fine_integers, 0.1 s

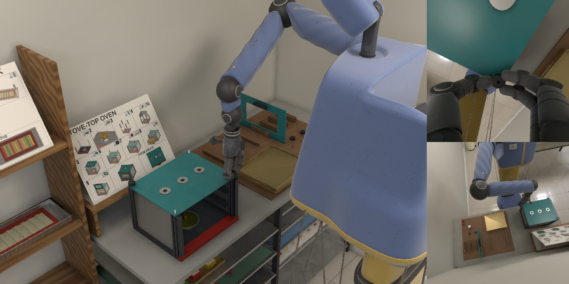R 541 3 223, -1 0 -100, 43 -90 -1, 13, tips 0 -21 159, 15 16 159, -15 14 160. Base. Camera -582 1253 1440, 59 -60 -54, -72 -69 -2
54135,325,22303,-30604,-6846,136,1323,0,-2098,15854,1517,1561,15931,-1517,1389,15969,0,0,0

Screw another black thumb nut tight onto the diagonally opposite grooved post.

54242,496,22218,-31408,16,78,0,0,-875,15235,1517,149,15109,-1517,564,15607,0,1,3
